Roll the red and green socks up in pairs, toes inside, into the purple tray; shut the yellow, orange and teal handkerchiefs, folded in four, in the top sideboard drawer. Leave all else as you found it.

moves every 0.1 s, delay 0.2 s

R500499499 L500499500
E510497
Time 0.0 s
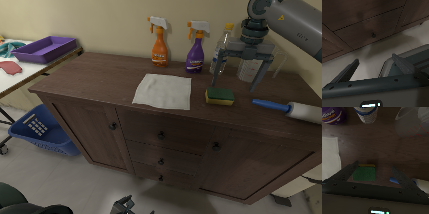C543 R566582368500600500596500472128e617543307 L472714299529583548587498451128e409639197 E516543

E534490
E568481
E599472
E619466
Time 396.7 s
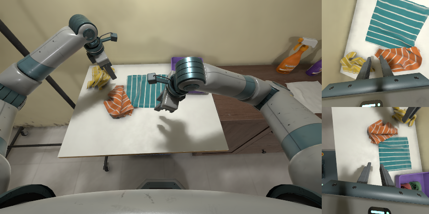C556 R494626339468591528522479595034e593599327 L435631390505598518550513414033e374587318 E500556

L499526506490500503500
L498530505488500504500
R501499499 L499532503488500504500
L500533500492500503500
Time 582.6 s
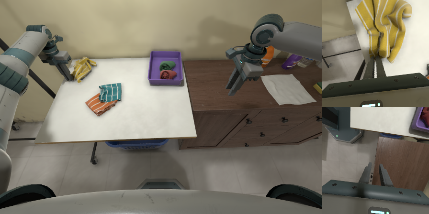C556 R574623355500600499497501600028e642554304 L362653405499600495600501496001e379577325 E500556

hold
hold
hold
L503493497501502501500
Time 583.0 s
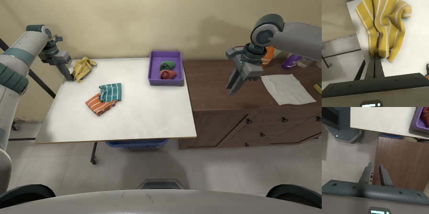C556 R574623355500600499497501600028e642555304 L362654405499600495600501496002e378577325 E500556

L506486496502504502500
L511475494504507503500
L514466493506509503500
L517459492507511503500
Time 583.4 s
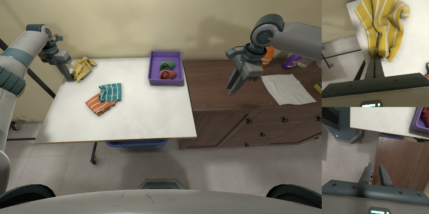C556 R574623355500600499497501600028e642554304 L363651405497600497600503493001e373578320 E500556

L517457492507512503500
L517457492507514504500
L517457493507514504500
L517456493507515504500
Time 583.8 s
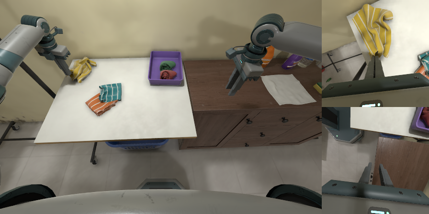C556 R574623355500600499497501600028e642554304 L368638403492599506598509481001e364576313 E500556

L517456492507515503500
L517456492507515503500e487485490
L518457492508515504500e488485491
L518458492508515505500e489485491
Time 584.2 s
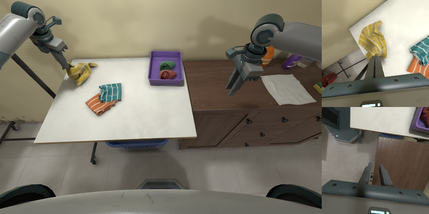C556 R574623355500600499497501600028e642554304 L374623400489598517592517465001e358572307 E500556

L519458491508515505500
L519458491508515505500
L520458490508515504500
L520459489509515504500
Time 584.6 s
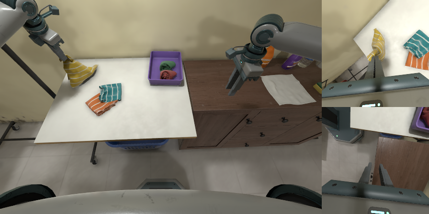C556 R574623355500600499497501600028e642555304 L380608398487595529583526451001e353567304 E500556

L521459489509515505500
L522460489509515505500
L522459489509515505500
L523460488509515505500
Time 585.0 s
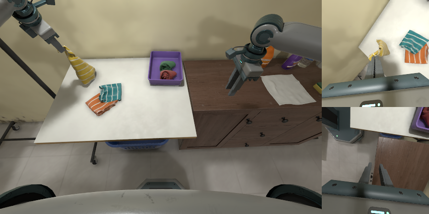C556 R574623355500600499497501600028e642555304 L387594395488590542571537440001e350563301 E500556

L524460488508515505500
L525461488507514505500
L525462488507514505500
L522469490506512504500
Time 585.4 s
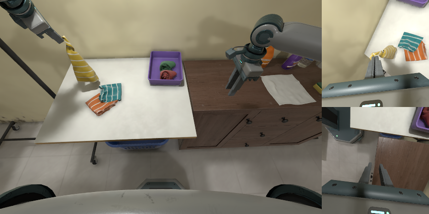C556 R574623355500600499497501600028e642555304 L395580391491584553557548433001e349559299 E500556

L517476492504509503500
L510486495
L505492497
L502497498501501500500
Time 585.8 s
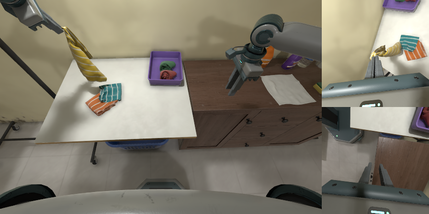C556 R574623356500600499497501600028e642555304 L403570388495581559545555430001e349556300 E500556

hold
hold
hold
hold
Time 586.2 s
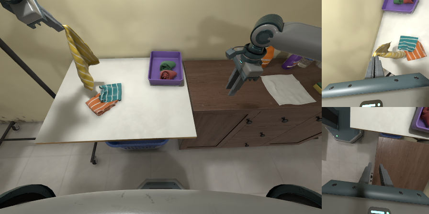C556 R574623355500600499497501600028e642555304 L403569388495580560544555430001e349556300 E500556

hold
hold
hold
hold
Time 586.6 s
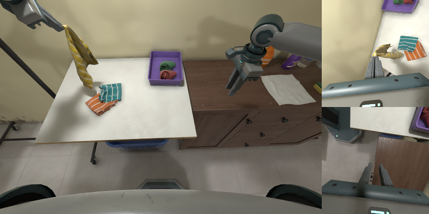C556 R574623355500600499497501600028e642555304 L403569388495580560544555430001e349556300 E500556

hold
hold
hold
hold
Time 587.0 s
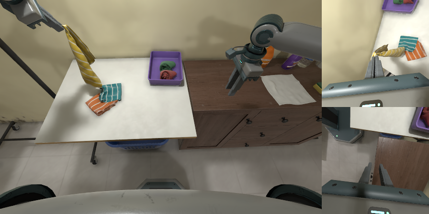C556 R574623355500600499497501600028e642555304 L403569388495580560544555430001e349556300 E500556

hold
hold
hold
hold
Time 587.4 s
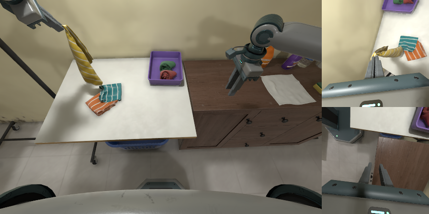C556 R574623355500600499497501600028e642555304 L403569388495580560544555430001e349556300 E500556

hold
hold
hold
hold
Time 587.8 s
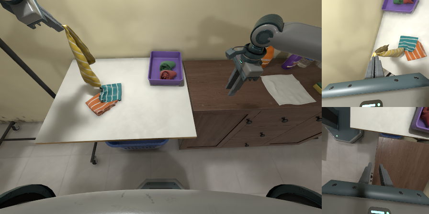C556 R574623355500600499497501600028e642555304 L403569388495580560544555430001e349556300 E500556

hold
hold
hold
hold
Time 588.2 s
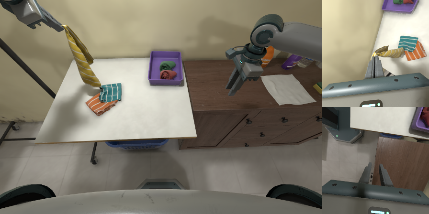C556 R574623355500600499497501600028e642555304 L403569388495580560544555430001e349556300 E500556

hold
hold
hold
hold
